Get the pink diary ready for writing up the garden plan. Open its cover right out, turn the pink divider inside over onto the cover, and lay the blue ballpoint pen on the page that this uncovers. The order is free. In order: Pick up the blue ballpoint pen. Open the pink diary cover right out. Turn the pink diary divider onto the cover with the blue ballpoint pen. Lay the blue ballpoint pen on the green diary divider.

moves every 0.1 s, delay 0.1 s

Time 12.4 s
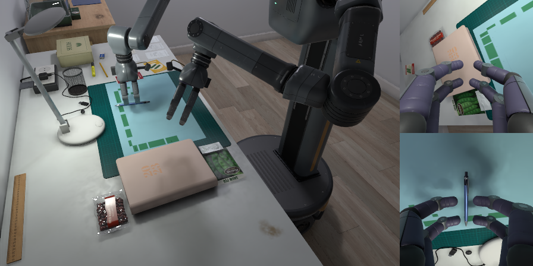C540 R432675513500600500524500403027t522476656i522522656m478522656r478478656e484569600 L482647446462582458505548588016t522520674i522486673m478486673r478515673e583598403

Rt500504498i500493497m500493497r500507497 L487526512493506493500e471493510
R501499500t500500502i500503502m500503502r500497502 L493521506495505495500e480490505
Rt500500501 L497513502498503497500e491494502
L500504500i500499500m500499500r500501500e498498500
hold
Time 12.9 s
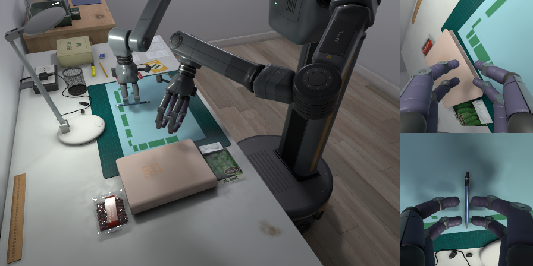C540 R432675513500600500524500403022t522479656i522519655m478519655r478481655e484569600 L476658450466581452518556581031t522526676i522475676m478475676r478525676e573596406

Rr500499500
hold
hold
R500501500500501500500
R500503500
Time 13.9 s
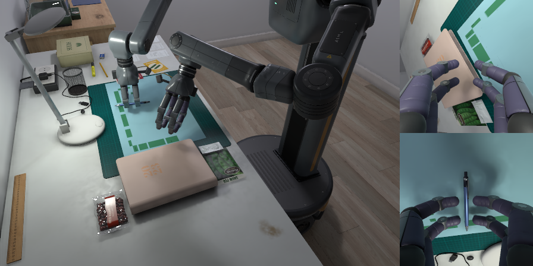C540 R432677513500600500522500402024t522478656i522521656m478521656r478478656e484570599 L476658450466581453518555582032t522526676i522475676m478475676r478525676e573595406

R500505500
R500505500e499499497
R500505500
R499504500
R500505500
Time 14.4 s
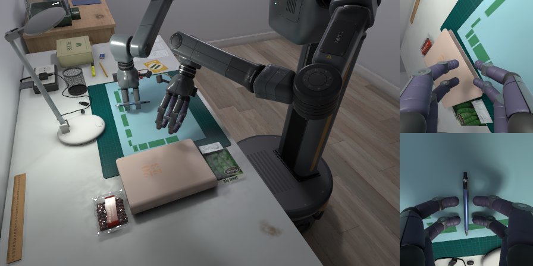C540 R433680513500600500522500402024t522478656i522521656m478521656r478478656e484571598 L476658450466581453518555582032t522526676i522475676m478475676r478525676e573596406

R500500501
hold
R500500500
hold
hold
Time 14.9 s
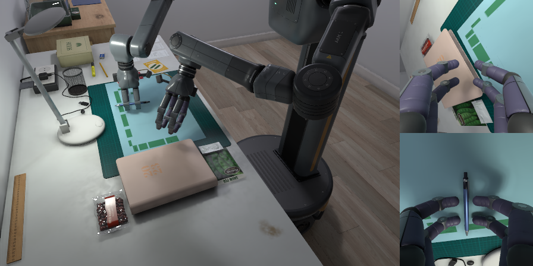C540 R433680513500600500522500402024t522478656i522521656m478521656r478478656e484571598 L476658450466581453518555582032t522526676i522475676m478475676r478525676e573596406

R500500500
Rt500505500i500495500m500495500r500505500 L500503499
R500499500 L501511498
R500498500t500505500i500495500m500495500r500505500 L502518496
Rt500503500i500495500m500495500r500505500 L502521496
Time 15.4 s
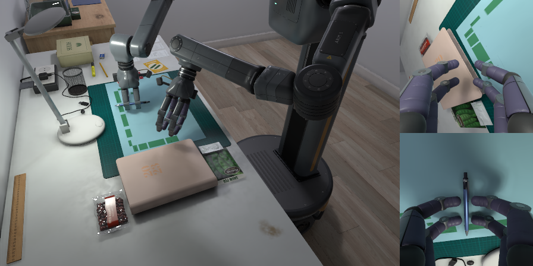C540 R433680513500600500522500403016t522482656i522518656m478518656r478482656e484571598 L476661450466581453518555581032t522526676i522475676m478475676r478525676e574596406

Rt500503500i500495500m500495500r500505500 L502520496
Rt500503500i500495500m500495500r500505500 L503514495
Rt500503500i500495500m500495500r500505500 L503508493
Rt500504500i500495500m500495500r500505500 L503504492
Rt500500499i500498499m500498499r500502499 L503501493
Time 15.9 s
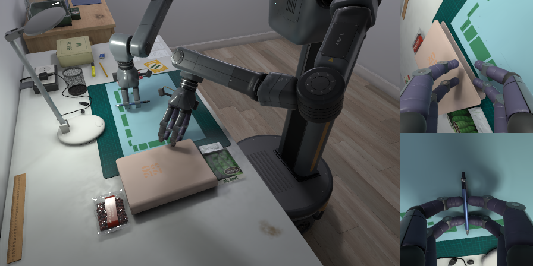C540 R433680513500600500522500402006t522486656i522512657m478512657r478488657e484571599 L478669446466581452518555581032t522526676i522475676m478475676r478526676e577598405

Rt500501498i500496497m500496497r500505497 L502499496
Rt500503497i500494495m500493495r500507495 L501496498
L501491499
R500500500i500495497 L501487498
Rt500502499 L502483496
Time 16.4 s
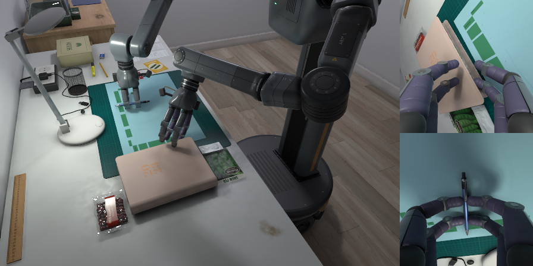C540 R432680513500600500522500402004t522487655i522510655m478511655r478488656e484571599 L479666445466581453518555582032t522526676i522475676m478475676r478526676e578596404

L503480492r500499499
L506476487
L506478486r500498499
L503488492
hold
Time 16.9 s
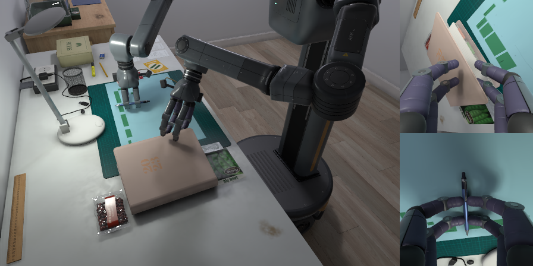C540 R433680513500600500522500402004t522487655i522510655m478511655r478488656e484571598 L481655439466581453518555582032t522526676i522475676m478475676r478526675e582591400

hold
L503491494502498502500r500499500
R500499500 L507480487505495504500
R501495500 L510469481508492506500
R500492500r500508496 L512463476510490507500
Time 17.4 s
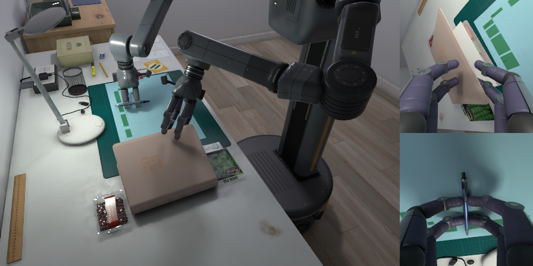C540 R433679513500600500522500403004t522487655i522510655m478511655r478488656e484570599 L483647435465583456509550586032t522526676i522475676m478475676r478526676e589587396

R500488500r500508495 L513462472511490508500
R500484500 L514465470511490508500
R500475500i500496498 L516468467511490507500
R501468500 L518472464512489507500r500499501
R501472500e500487506 L519476463512489507500
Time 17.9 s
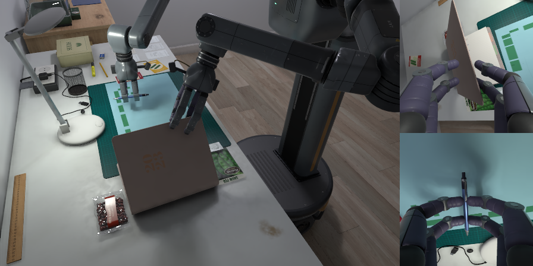C540 R432669513500600500522500402004t522487655i522510655m478511655r478488656e484567601 L491630420460585466487532594032t522526676i522475676m478475676r478525676e607577390

R500480500e500490503 L519480463512490506500
R500490500e500495501 L519485462512490506500r500499500
Re500498500 L518489461512489506500r500500499
L518495461512489505500
L518499461512489505500
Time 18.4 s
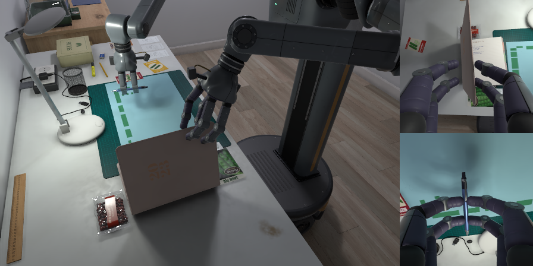C540 R432662513500600500522500402004t522487655i522510655m478511655r478488656e484563603 L502621397455587478463504593032t522526676i522475676m478475676r478525676e636559391

L517504461512489505500
L516508461512490505500
L515513461512490505500
L514517461512489505500
L514522462512489504500
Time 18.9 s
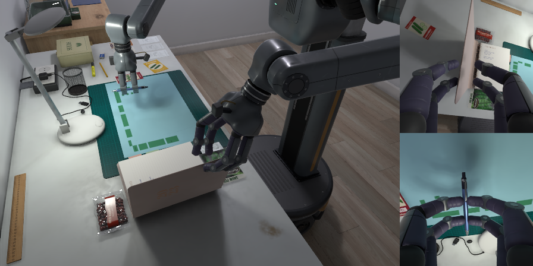C540 R432662513500600500522500402004t522487655i522510655m478511655r478488656e484563603 L511627375450586488445479581032t522526676i522475676m478474676r478525676e647550395

L514526464513490504500
L513530465513490504500
L512533467513489504500
L511537471513489503500
Rr500508494 L510538474512490503500
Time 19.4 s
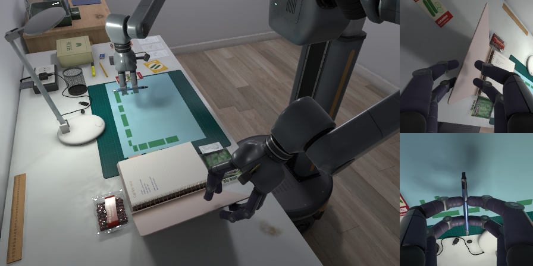C540 R433662513500600500522500402004t522487655i522510655m478511655r478488656e484563603 L518644357446584500433457560032t522526676i522475676m478474676r478525676e646553395

L508538480511491503500
L507535484510491502500
Rr500508495 L506531486508493501500m500501499
L506527487505496501500
L506523489
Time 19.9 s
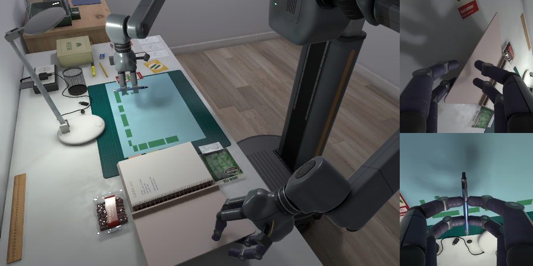C540 R432662513500600500522500402004t522487655i522510655m478511655r478488655e484563603 L522661348443582507428446542032t522526676i522475676m478474676r478525676e642559393

L504518491
L504514492
L504510492
L504505491500499500500
L504500490
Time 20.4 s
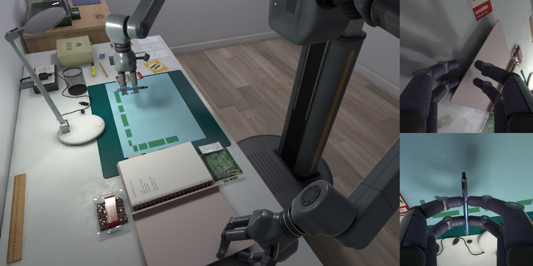C540 R432662513500600500522500402004t522487655i522510655m478511655r478488655e484563603 L524670343442581507427445541032t522526676i522475676m478474676r478525676e638564392

L504493490
L503485493m500500501
L502476497
L500473502
L499483503
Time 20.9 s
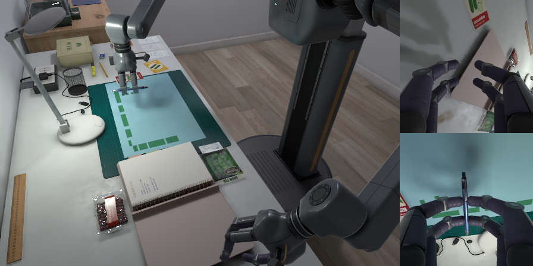C540 R432662513500600500522500402004t522487655i522510655m478511655r478488655e484563603 L526661339442581507427445541032t522526676i522475676m478474676r478525676e641560392

L499494501
hold
hold
L496491508497503499500
L490482518493506497500
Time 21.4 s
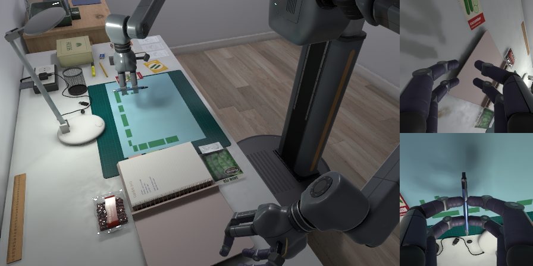C540 R432662513500600500522500402004t522487655i522510655m478511655r478488655e484563603 L525658341443582506428446543032t522526676i522475676m478474676r478525676e641559392

L481477528491509496500
L473476535489512495500
L469479538488513494500
L467484539488512494500
L465487539488512494500
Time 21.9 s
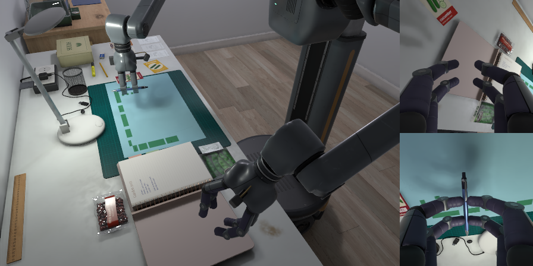C540 R432662513500600500522500402004t522487655i522510655m478511655r478488655e484563603 L512648357451587500434462565032t522526676i522475676m478475676r478525676e641558392

L465489539488512494500
L465491538488512495500e471516494
L465493539487513495500e467515495
L464494539487513494500e462516496
L464497540488512494500
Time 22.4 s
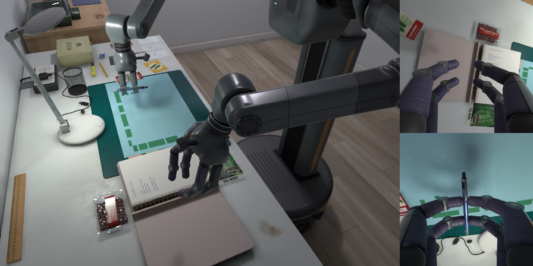C540 R432662513500600500522500402004t522487655i522510655m478511655r478488655e484563603 L493643378459591489450487585032t522526676i522475676m478475676r478525676e627566389

L463498540488512495500
L464500540487512495500
Rr500509494 L464501540487512494500
L464503540488512494500
L464505539488512495500
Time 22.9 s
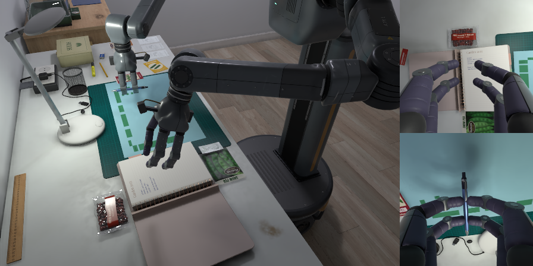C540 R432662513500600500522500402004t522487655i522510655m478511655r478488655e484563603 L472642400465591477471513595032t522526676i522475676m478475676r478525676e601576390

L465507539488512495500
L465509539487512495500
L465513538487512495500
L466517537488512495500
L468521536488512496500
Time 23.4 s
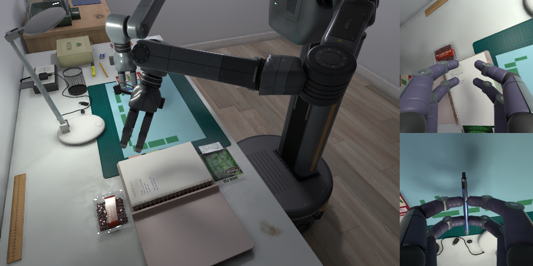C540 R432662513500600500522500402004t522487655i522510655m478511655r478488655e484563603 L450649422468587462498540592032t522526676i522475676m478475676r478525676e568582404

L474525531489512496500
L480527525490510496500
L488526516492508497500
L494523509494506498500
L498513503
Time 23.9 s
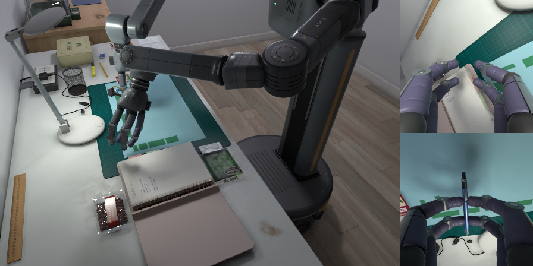C540 R432662513500600500522500402004t522487655i522510655m478511655r478488655e484563603 L440661433467582453516554583032t522526676i522475676m478475676r478525676e555585415

L500504501500501500500
hold
hold
L502508497
L503514494
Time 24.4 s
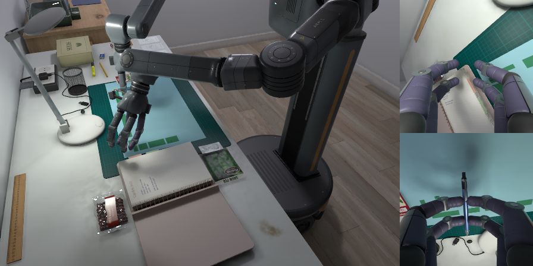C540 R432662513500600500522500402004t522487655i522510655m478511655r478488655e484563603 L440665434467582453518555582032t522526676i522475676m478475676r478525676e554586417

L504514492
L504509492
Rt500501500 L504504493
L503501494
L502500495
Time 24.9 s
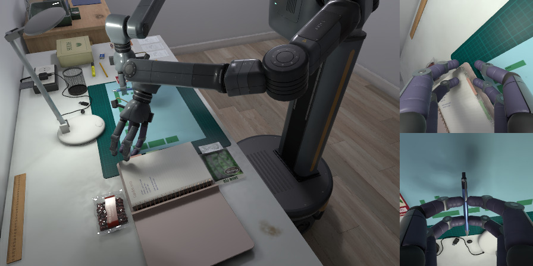C540 R432662513500600500522500402004t522487655i522510655m478511655r478488655e484563603 L442669430467582453518555582032t522526676i522475676m478475676r478525676e556588415

L501499496
L500495498
L500491500
L501490500
L501490498
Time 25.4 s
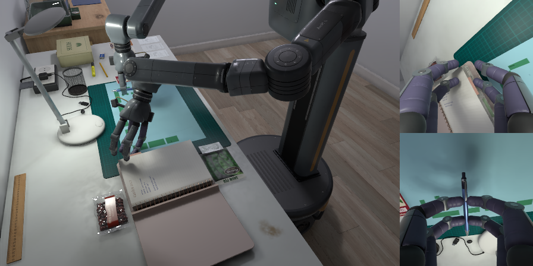C540 R432662513500600500522500402004t522487655i522510655m478511655r478488655e484563603 L442666429467582453518555582032t522526676i522475676m478475676r478525676e557586414

L502488495
L503486493
Rt500502499 L505484489
L506483487
L504488492
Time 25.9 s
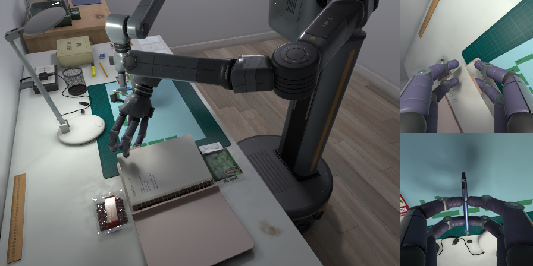C540 R432662513500600500522500402004t522487655i522510655m478511655r478488655e484563603 L444658424467582453518555582032t522526676i522475676m478475676r478525676e560583409

hold
hold
hold
L504493491502498502500
L509484482505495505500
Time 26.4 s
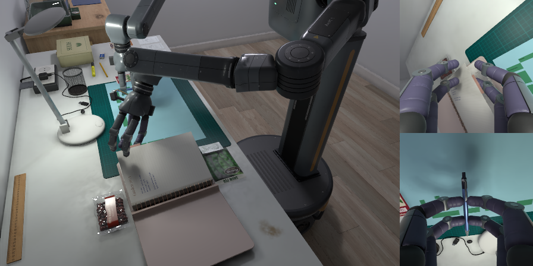C540 R432662513500600500522500402004t522487655i522510655m478511655r478488655e484563603 L445657423467582453518554582032t522526676i522475676m478475676r478525676e561582409

L512474478509492507500
L514468478511490508500
L517466477511489508500
L519468476511489507500
L521471474512489507500
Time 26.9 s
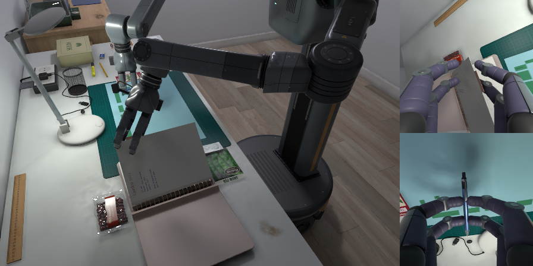C540 R432662513500600500522500402004t522487655i522510655m478511655r478488655e484563603 L453641411462584462496540592032t522526676i522475676m478475676r478525676e575578399

L523475472512489507500
L524479471512489507500
L524483471512489507500
L523487471512489506500
L523491471512489506500
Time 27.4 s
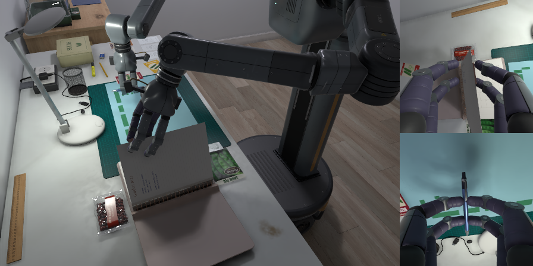C540 R432662513500600500522500402004t522487655i522510655m478511655r478488655e484563603 L467629394457586474469513594032t522526676i522475676m478475676r478525676e599573390

L522495470513489506500
L522499470513489505500
L521503469513489505500
R500499499 L520507469513489505500
R503495493 L519511469513490505500
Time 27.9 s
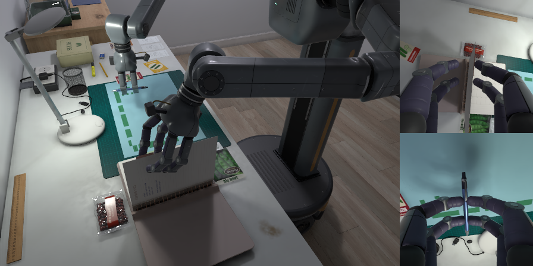C540 R432662513500600500522500402004t522487655i522510655m478511655r478488655e484563603 L478629380452587484451489587032t522526676i522475676m478475676r478525676e614570388

R507491485499500500500 L519515469513490504500
R511491474 L520519470513489504500
R514493466499500500500 L519523470513489504500
R517495460498500499500e496500474 L519527471513489504500
R519497457498500499500e497499472 L518530473513489503500
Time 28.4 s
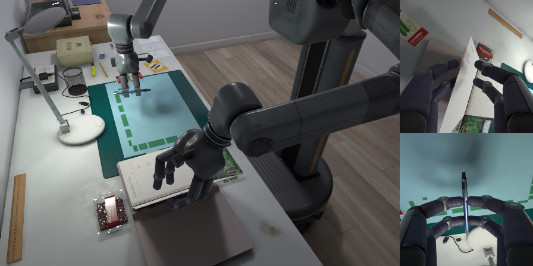C540 R438658500500600498522498402004t522487655i522510655m478511655r478488655e483563597 L489639363447585496437464569032t522526676i522475676m478475676r478525676e625568389

R519498456498500500500i500496498e498500470 L516533476513489503500
R519499456498500500500 L513535479513490503500
R519500456498500500500 L509534483512491503500
R519501457498500500500 L506531487510492502500
R519501456497500500500e503504467 L505526489
